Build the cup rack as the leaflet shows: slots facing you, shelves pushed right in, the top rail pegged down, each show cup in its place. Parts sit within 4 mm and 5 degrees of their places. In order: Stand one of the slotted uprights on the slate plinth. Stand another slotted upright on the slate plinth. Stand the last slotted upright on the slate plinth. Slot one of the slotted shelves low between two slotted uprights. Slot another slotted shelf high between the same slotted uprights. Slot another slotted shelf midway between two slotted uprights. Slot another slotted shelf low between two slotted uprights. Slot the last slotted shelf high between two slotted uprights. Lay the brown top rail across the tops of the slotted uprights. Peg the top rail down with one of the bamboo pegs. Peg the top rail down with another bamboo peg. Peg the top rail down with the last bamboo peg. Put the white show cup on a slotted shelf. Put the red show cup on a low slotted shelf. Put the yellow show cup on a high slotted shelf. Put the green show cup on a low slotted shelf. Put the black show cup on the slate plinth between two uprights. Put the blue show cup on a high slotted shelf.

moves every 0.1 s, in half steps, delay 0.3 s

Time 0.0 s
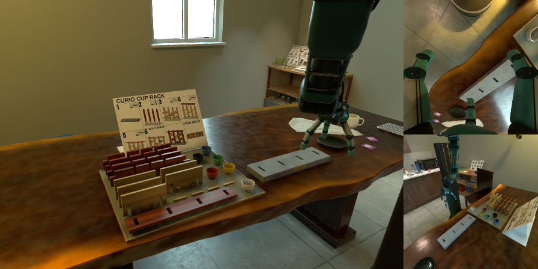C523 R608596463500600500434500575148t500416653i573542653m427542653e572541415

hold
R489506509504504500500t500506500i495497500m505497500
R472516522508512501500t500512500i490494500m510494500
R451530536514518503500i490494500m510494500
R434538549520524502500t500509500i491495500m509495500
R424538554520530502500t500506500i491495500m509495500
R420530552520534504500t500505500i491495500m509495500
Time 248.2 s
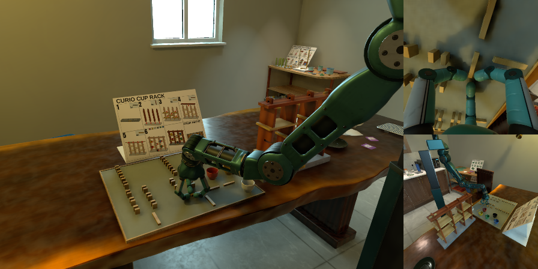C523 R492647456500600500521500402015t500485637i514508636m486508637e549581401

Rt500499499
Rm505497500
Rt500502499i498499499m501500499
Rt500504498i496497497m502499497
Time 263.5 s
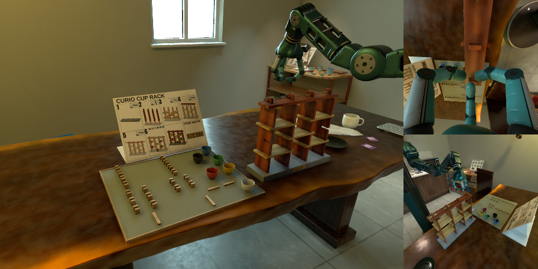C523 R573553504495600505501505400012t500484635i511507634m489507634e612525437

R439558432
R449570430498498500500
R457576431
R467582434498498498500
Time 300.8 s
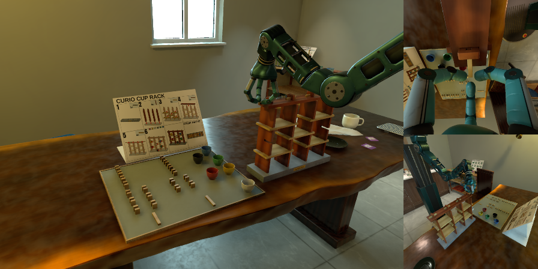C523 R553569493494600497492496400021t500481636i516509636m484509636e595541434

R515500507504494496500
R510500505502496496500t500497500i504502500m496502500
R504500504t500496500i504503500
hold
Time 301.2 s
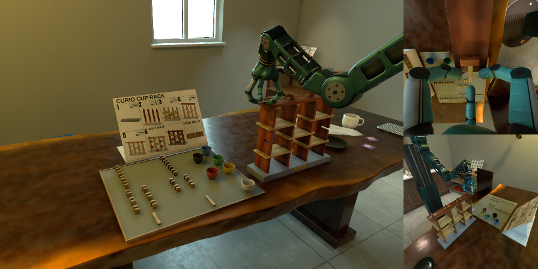C523 R556570494498600499496499400036t500473636i522513636m477513636e596542434

Rm498501500
hold
hold
R504500502
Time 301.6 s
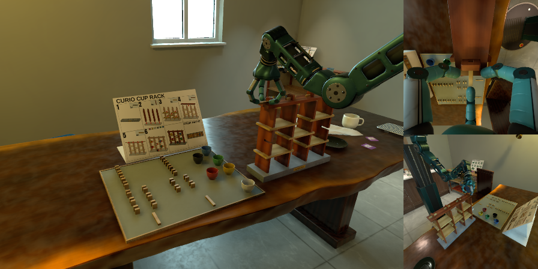C523 R557570495500600499497499400044t500469636i526515636m474515636e596542434

R512500505
R517500509
R517500511
R517500511
R517500509
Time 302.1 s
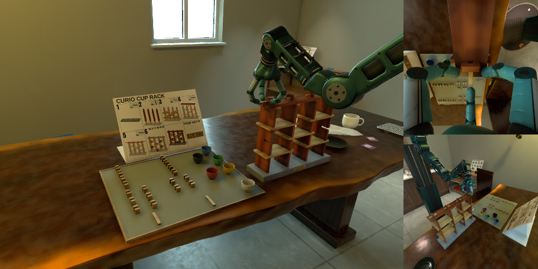C523 R559570496500600500497500400045t500469636i527515636m473515636e597542434

R515500507
R510500505
R506500504
hold
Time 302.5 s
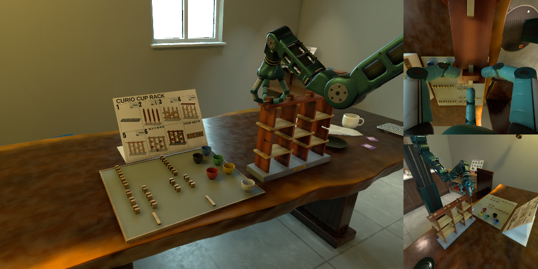C523 R563570498500600499498499400045t500469636i527515636m473515636e599543435

hold
hold
hold
hold
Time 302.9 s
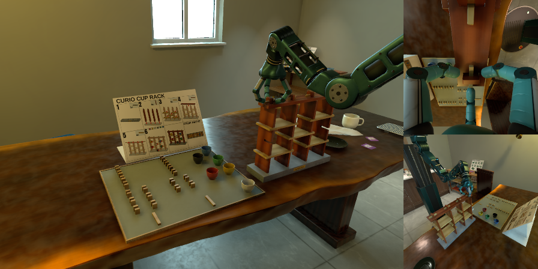C523 R564570499500600499497499400045t500469636i527515636m473515636e600543435

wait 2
R498486498
R498472498
R498462498
R498458498
R498462500
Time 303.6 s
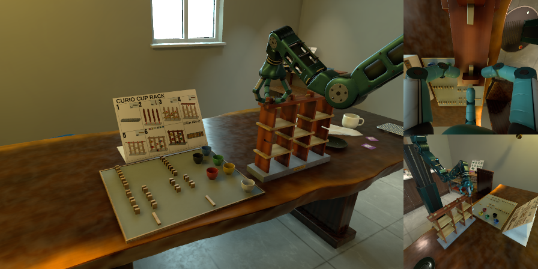C523 R563568498500600499497499400045t500469636i527515636m473515636e599542436

R498470500
R500484500
hold
R500500500
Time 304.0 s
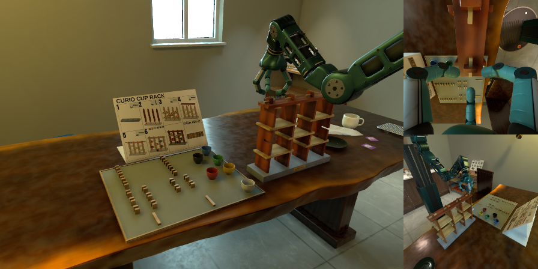C523 R563560498500600500497500400045t500469636i527515636m473515636e597539438

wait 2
Rt500494506i506503506m495503506
Rt500480514i520511515m480511515
Rt500459517i531518517m469518517
Rt500457510i536521510m464521510
hold
